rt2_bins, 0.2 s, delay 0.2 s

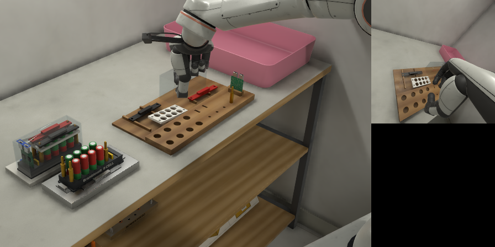R 685 117 929, 4 0 -100, 88 -47 4, 17, tips 23 37 155, 25 90 157, 9 62 105, -14 57 94, -30 55 85. Camera -343 787 1604, 70 -47 -54, -54 -84 4

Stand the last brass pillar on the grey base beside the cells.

0 135 98 124 129 129 129 245 128 129 128 128 127 128 128 128 128 128 128 128 128 128 128
